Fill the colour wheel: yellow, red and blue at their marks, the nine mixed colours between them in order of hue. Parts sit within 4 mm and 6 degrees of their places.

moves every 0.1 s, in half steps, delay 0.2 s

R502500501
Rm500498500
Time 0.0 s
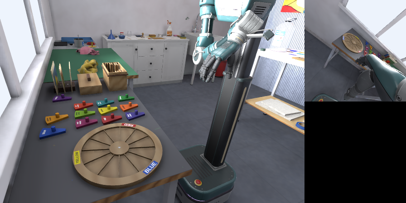C527 R569554413500600500410500456096t515488623i521606624m504606625r487607622l472604602e573551490

Ri498500500m500481499r500489501l500498501
Ri496500500m500456485r500458494l502476507
Ri495500500m502444462r502436467l506446496
Rm502458456r503448447l507438468
Ri498500500m502481468r502475456l504461454
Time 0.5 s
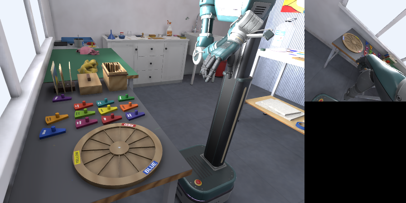C527 R569554413500600500410500456087t515488623i518605624m504574618r487579620l473590608e573551490

Rl502488462
Rm500499493l500500484
Ri500499500m500500495r500501495l501501494
Rt500506501i499494501
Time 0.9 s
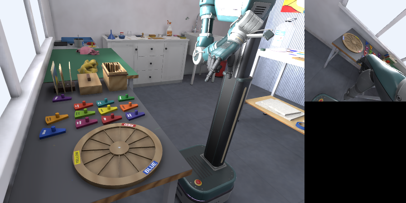C527 R569554413500600500410500456072t515488623i516605624m506543579r490539571l478539563e573551490

R501502498t500511501i499489501e487500498
R501504498t500512501i500485501e484500498
Rt500513500i500486500
R502500501t500513500i500487500
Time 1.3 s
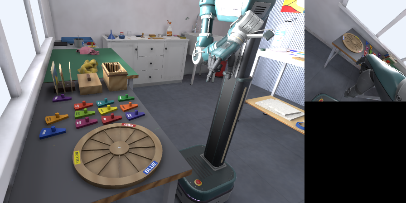C527 R569554413500600500410500456059t515496624i515596625m506544574r490540567l479539559e573551490

Rt500513500i500488500
Rt500513500i500487500
Rt500512500i500488500
Rt500510500i500488500
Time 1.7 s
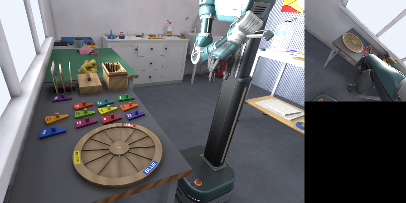C527 R569555413500600500410500456036t515511624i515579625m506544574r490540567l479539559e571551490

Rt500509500i500495500
Rt500508500i500495500 B505505500
Rt500501499i500496499r500500499 B512513500
Rt500505499i501490498m500500497r500500497l500500498 B522523500
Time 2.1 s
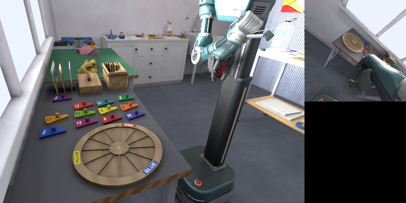C527 R569555413500600500410500456018t515523624i515568625m506543574r490540567l479539559e571551490

Rt500502500i500499500m500500501r500500499l500499500 B530532500
Rt500503500i500499500m500500501 B537539500
Rt500499501i499504501r500500501l500500501 B542545500
Rt500501500i500499500 B546548500
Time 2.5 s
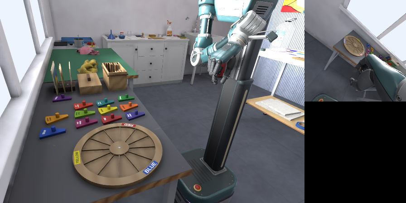C527 R566554400500600500410500456010t515528624i516563625m506543573r490540565l479539559e568551480

Rt500505499i500495499m500500498r500501499l500501499 B548551500
Rt500501500i500501500m500501500r500500501l500500501 B548551500
Rm500500501r500500501 B547550500
Rm500500501r500500501 B544547500
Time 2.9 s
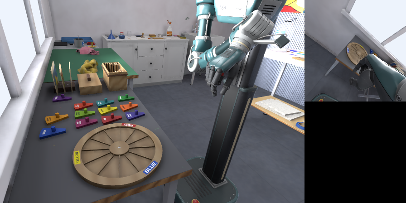C527 R557554374500600500410500456008t515530624i516562625m506543573r490540565l478539559e560551455

B540542500
Rl501500500 B534536500
B527528500
B519520500
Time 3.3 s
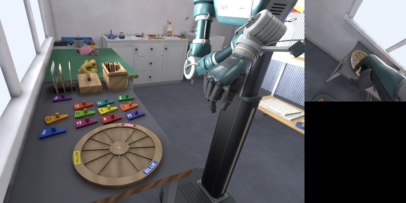C527 R549555349500600501410501456011t515529624i516565625m506543574r490540566l478539560e552551430

B510511500
hold
hold
hold
